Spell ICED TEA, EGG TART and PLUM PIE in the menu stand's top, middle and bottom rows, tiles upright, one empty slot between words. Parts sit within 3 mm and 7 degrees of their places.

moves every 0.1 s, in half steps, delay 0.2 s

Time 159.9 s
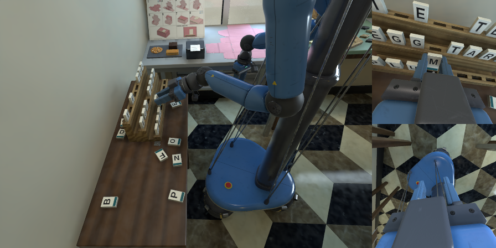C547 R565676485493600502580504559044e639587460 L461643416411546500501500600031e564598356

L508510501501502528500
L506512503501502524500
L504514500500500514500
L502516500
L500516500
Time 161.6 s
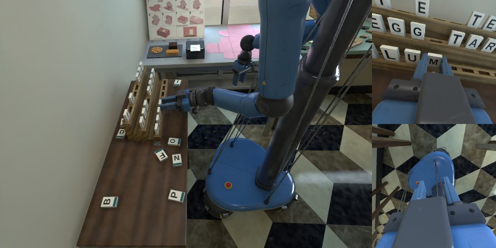C547 R565677485493600502580504559044e639587460 L464651416401516501501500600031e558600358

hold
L508492499
L522482499
L524460485494492499500
L515432460484476496500
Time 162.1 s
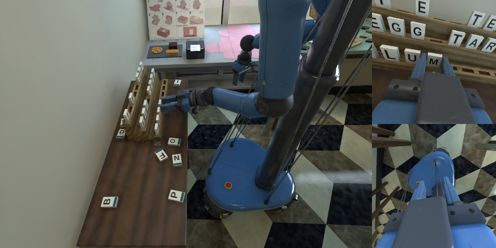C547 R565676485493600502580504559044e639587460 L464651416401517501501500600037e558600357

L497428425471458486507
L475444396461446473500
L467466375459440459500
L474484366460440445500
L489498364468446432500
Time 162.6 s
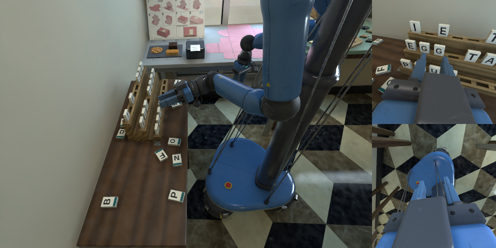C547 R565676485493600502580504559044e639587460 L465636401408525470475521594037e561598354

L501508365477452423500
L512518370490462416500
L523526378507470412500
L531530383523480414500
L534532391536492422500
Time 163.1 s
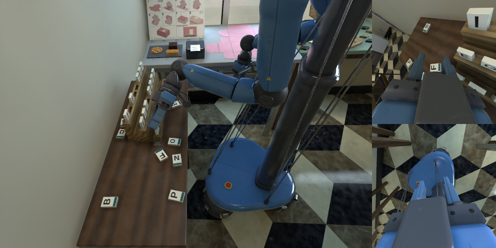C547 R565677485493600502580504559044e639587460 L463635368454553429465563569044e558602372

L535532397545500431500
L539532400555506444500
L542530402562510457500
L546530405564514472500
L545532413558516485500
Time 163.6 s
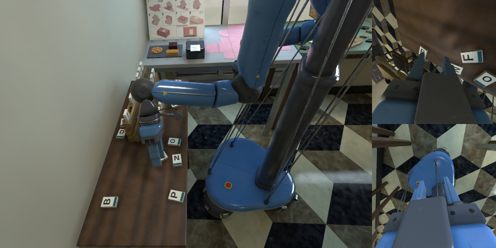C547 R565677485493600502580504559044e639587460 L472645335515587454508545589044e541603377

L536530440541512495500
L520524468520506500500
L509514489506502501500
hold
L500500500
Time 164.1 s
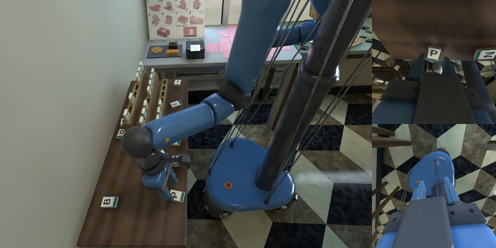C547 R565676484493600502580504559044e639587460 L482653316525597494523501597044e532601368

hold
L500504498
L502516500
L502526502
L500528502
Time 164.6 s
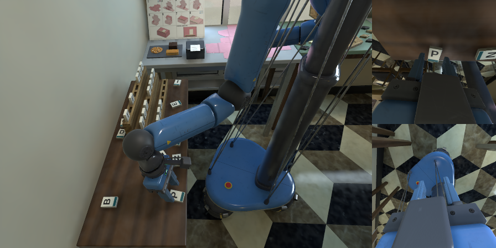C547 R565676485493600502580504559044e639587460 L482654316525597494523501597044e532601368

L500524500
L500516500
L500508500500500500472
hold
hold
